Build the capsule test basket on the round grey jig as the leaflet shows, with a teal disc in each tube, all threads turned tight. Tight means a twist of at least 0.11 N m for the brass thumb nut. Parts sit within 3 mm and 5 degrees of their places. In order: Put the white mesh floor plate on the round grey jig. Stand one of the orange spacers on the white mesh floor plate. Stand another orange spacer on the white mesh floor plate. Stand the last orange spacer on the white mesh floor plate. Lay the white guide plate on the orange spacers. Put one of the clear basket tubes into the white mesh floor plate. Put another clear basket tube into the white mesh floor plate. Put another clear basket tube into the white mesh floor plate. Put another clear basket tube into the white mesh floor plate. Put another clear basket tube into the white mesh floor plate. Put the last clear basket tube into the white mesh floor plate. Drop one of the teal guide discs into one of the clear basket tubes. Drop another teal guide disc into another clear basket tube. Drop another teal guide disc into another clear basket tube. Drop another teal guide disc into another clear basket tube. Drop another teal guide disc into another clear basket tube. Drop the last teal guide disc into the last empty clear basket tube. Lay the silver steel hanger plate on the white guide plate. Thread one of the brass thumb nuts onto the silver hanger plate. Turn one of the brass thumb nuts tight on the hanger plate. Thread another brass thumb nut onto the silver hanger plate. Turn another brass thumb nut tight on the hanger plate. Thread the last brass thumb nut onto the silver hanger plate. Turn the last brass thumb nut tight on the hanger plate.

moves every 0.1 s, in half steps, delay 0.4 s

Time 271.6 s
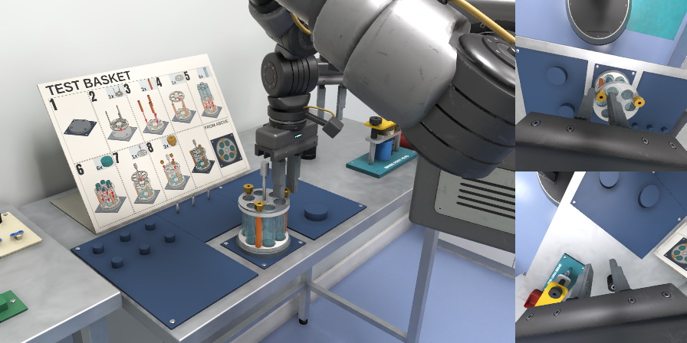C525 R540589517500600500401500489031e588492545 L513603451500600500441500419024e483493414

L500500500500380500500
L500500500500380502500
L500500500500380500500
L500500500500380500500e492512497
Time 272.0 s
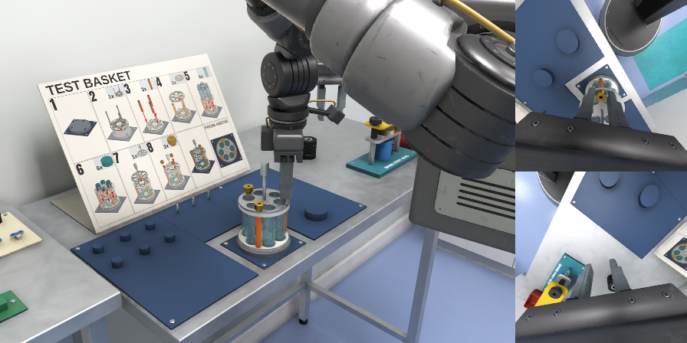C525 R540589517500600500401500489031e588492545 L513603451500600500510500401024e481495414

L500500498500380500500
L500500500500380500500
L500500500500380500500
L500500500498380500500e494510499
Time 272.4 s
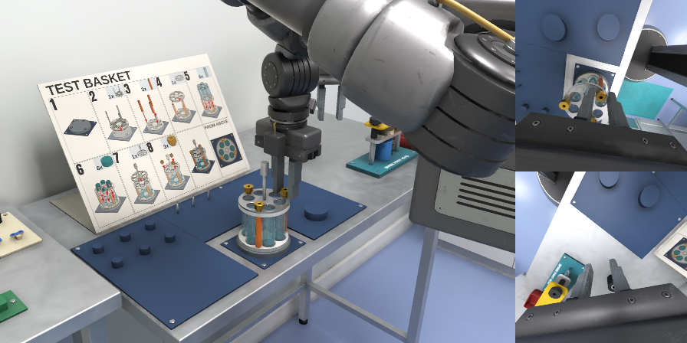C525 R540589517500600500401500489031e587491545 L513603451500600500580500440024e479497413

L500500500498380500500
L500500500500380500500
L500500500500378502500
L500500498500378500500e496510500
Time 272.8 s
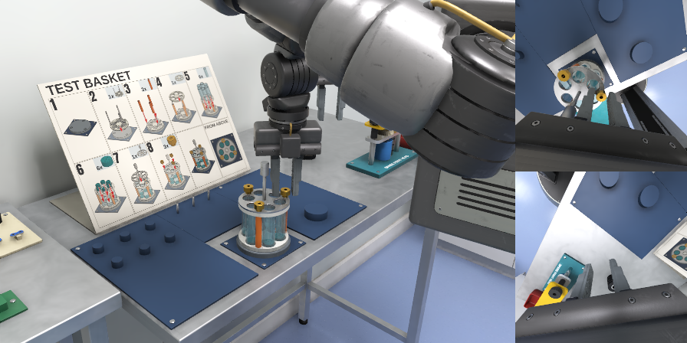C525 R540589517500600500401500489031e588492545 L513603451500600500595500530024e477501413

L500500500500380500500
L500498500500380500500
L500500500500380500500
L500500500500380500500
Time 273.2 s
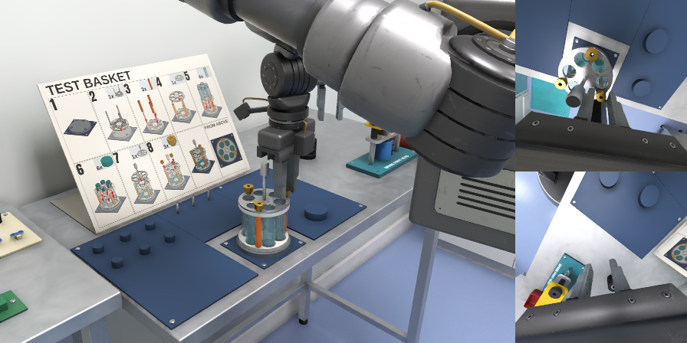C525 R540589517500600500401500489031e588492545 L513603451500600500542500591024e476503412

L500500500500380500500e500510502
L500500500498378500500
L500500498498380500500
L502500498500380500500
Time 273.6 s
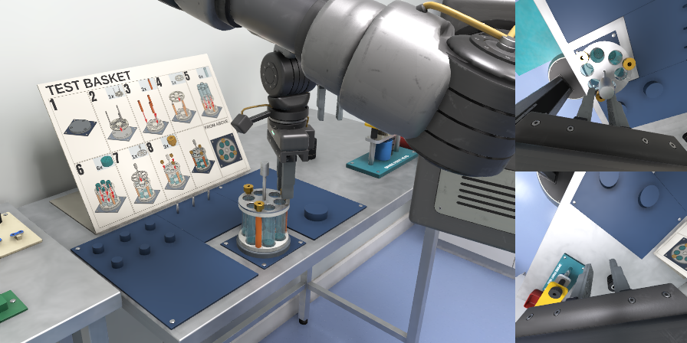C525 R540589517500600500401500489031e587492545 L513603451500600500462500592024e474507412

L502500500500380500500e496510500
L500500500500394500476
L500500500500472500500
L500500498500558500500
